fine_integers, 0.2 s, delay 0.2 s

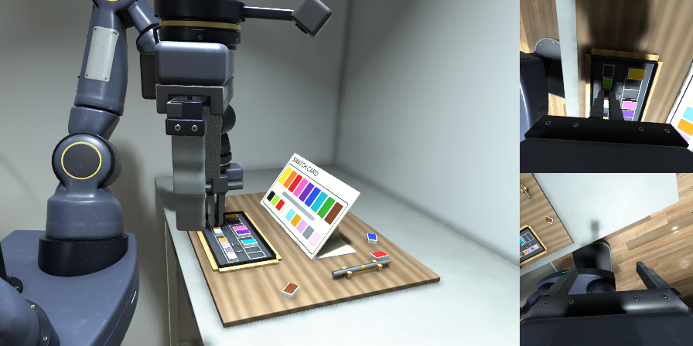R 340 -200 288, 0 0 -100, 0 -100 0, 110. L 305 250 44, 1 0 -100, 94 34 1, 8. Base. Camera 385 -518 406, 2 95 -31, 100 -1 4
33992,-20029,28763,31410,0,-32,11000,30485,25009,4396,18057,25670,69,794,0,0,0

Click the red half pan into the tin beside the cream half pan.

34004,-20026,28747,31404,0,-24,11000,30440,25018,3909,18059,25671,70,899,-6,-6,-3
